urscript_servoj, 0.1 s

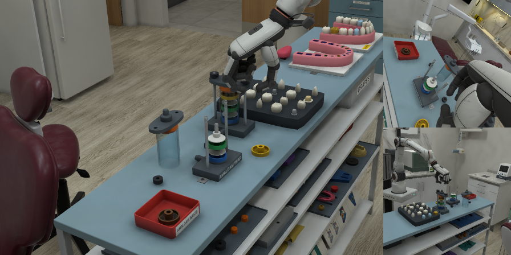R joints 16 0 106 15 51 -57, 613 -58 188, 0 6 -100, 97 22 1, 11, tips 24 44 155, 25 90 157, 9 62 104, -14 58 93, -30 55 84. Torso joints 482. Base. Camera 558 1311 802, 14 -88 -46, -99 -13 -5
servoj([0.2808, 0.0037, 1.8567, 0.2665, 0.8971, -0.9968])
rq_move(235)
set_thumb([0.024, 0.044, 0.155])
set_index([0.025, 0.090, 0.157])
set_middle([0.009, 0.062, 0.104])
set_ring([-0.014, 0.058, 0.093])
set_little([-0.030, 0.055, 0.084])
set_torso([0.482])
set_base([0.000, 0.000, 0.0000])

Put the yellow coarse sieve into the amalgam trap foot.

servoj([0.3225, -0.0026, 1.9597, 0.3480, 0.8349, -1.0922])
set_thumb([0.025, 0.043, 0.155])
set_index([0.025, 0.089, 0.157])
set_middle([0.009, 0.062, 0.105])
set_base([0.000, 0.000, 0.0001])
